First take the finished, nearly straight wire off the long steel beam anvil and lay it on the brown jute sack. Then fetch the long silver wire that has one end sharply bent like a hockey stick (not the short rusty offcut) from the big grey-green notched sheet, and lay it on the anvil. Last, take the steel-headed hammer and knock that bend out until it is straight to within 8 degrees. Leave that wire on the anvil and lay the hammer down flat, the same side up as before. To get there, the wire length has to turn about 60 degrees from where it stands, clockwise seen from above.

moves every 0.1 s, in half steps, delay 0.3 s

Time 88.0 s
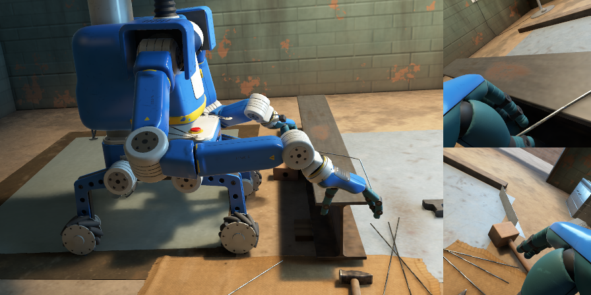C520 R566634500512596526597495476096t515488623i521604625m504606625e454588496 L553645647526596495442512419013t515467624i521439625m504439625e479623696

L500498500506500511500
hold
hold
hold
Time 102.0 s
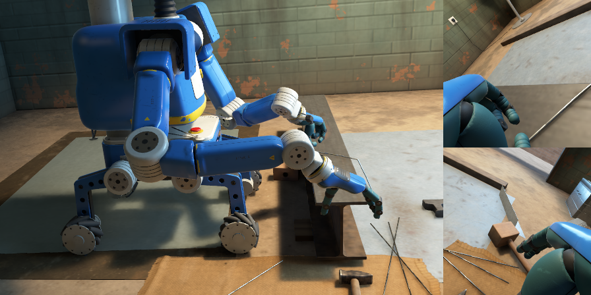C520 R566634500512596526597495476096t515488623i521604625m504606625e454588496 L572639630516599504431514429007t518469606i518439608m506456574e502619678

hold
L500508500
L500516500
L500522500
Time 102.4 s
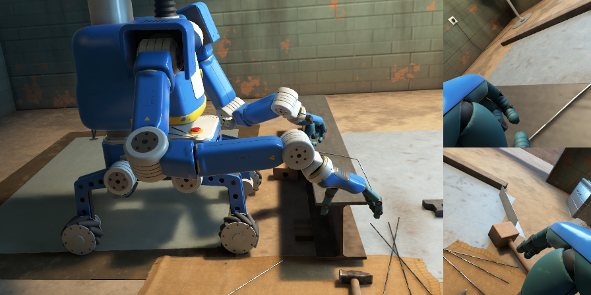C520 R566634500512596526597495476096t515488623i521604625m504606625e454588496 L572639630516599504431514429006t518468606i518438608m506457575e502619678

L498522500
hold
L500506502
hold
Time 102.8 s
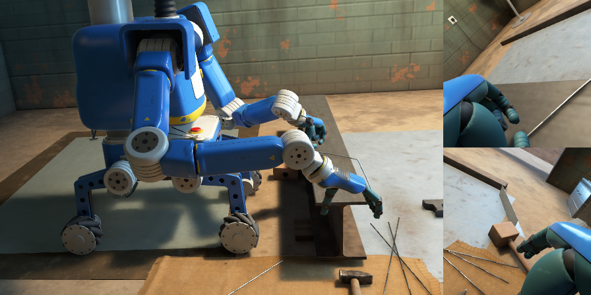C520 R566634500512596526597495476096t515488623i521604625m504606625e454588496 L572642630516599504431514429006t518468606i518438608m506457575e501620678

L500502502
hold
hold
hold
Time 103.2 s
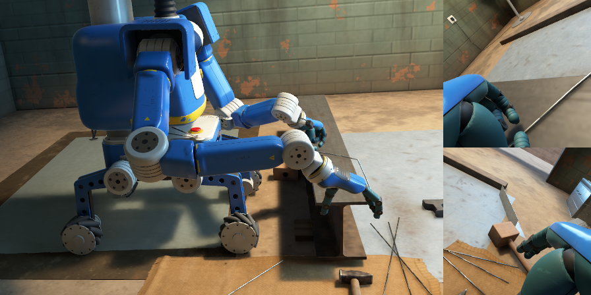C520 R566634500512596526597495476096t515488623i521604625m504606625e454588496 L572643631516599504431514429006t518468606i518438608m506457575e500620678

hold
hold
hold
hold
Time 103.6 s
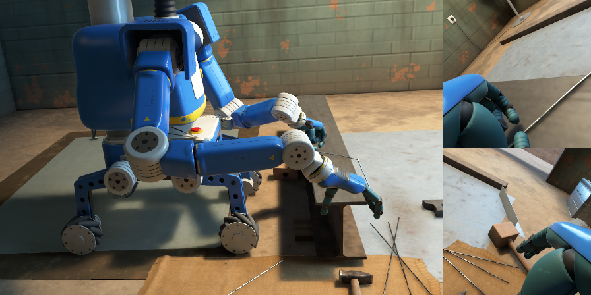C520 R566634500512596526597495476096t515488623i521604625m504606625e454588496 L572643631516599504431514429006t518468606i518438608m506457575e500620678

hold
L498512502e505498505
L497522505e506498511
L497520505e504498509
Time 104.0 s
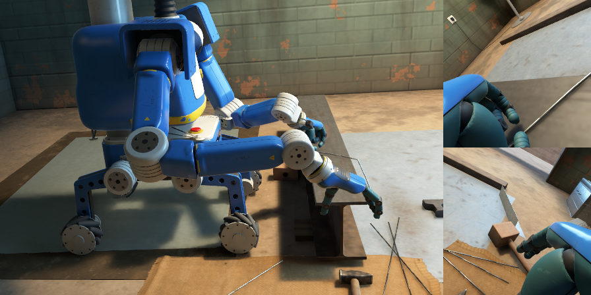C520 R566634500512596526597495476096t515488623i521604625m504606625e454588496 L572643631516599504431514429006t518468606i518438608m506457575e500620678

hold
L500502500
hold
hold
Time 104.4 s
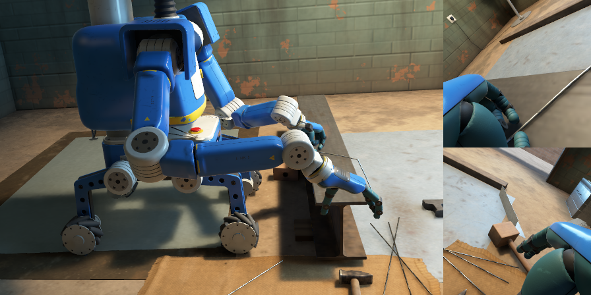C520 R566634500511596526597495476096t515488623i521604625m504606625e454588496 L571646631516599504431514429006t518468606i518438608m506457575e501620680

hold
hold
hold
L500504500
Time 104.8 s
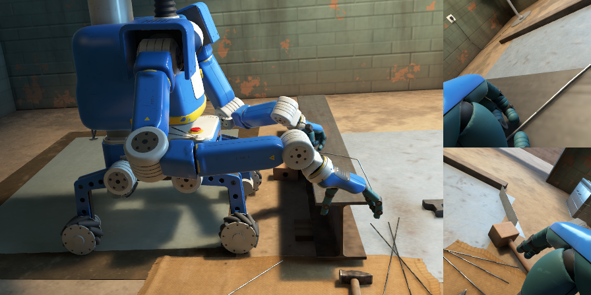C520 R566634500512596526597495476096t515488623i521604625m504606625e454588496 L571646631516599504431514429006t518468606i518438608m506457575e501620680

L500506502
L500508502
L500508502
hold
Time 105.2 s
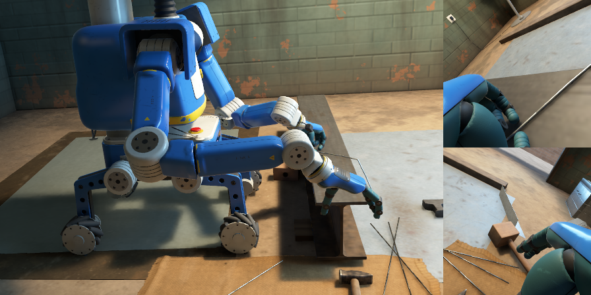C520 R566634500512596526597495476096t515488623i521604625m504606625e454588496 L571646631516599504431514429006t518468606i518438608m506457575e501620680

L500508502t500500501
hold
hold
Lt500499501i500502500
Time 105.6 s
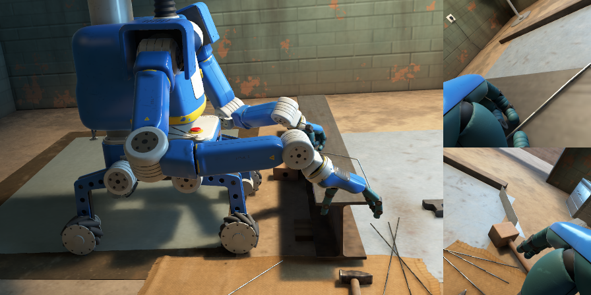C520 R566634500512596526597495476096t515488623i521604625m504606625e454588496 L571647631516599503431513429005t517468605i518438608m506457575e500620680

Lt500496501i500505500
hold
Li500505500
Lt500499501i500505500
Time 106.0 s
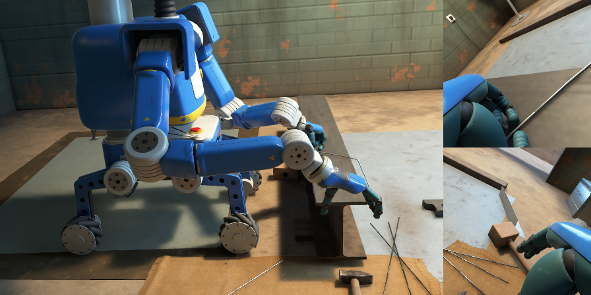C520 R566634500512596526597495476096t515488623i521604625m504606625e454588496 L571647631516599503431513429005t517467605i518439608m506457575e500620680

Lt500499501i500505500
Lt500503501i500500499
Lt500501499i500502498m500500498
Lt501498499i501504498m500500497
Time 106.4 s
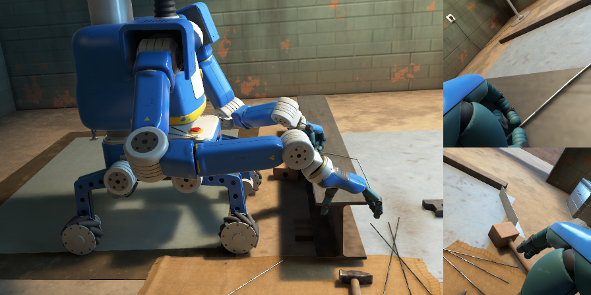C520 R566634500512596526597495476096t515488623i521604625m504606625e454588496 L571647631516599503431513429000t517463605i519444608m506457575e500620680

L498506500m500500497
Lt501497500m500500497
Lt500496499i500504498m500500497
Li501505498m500500497
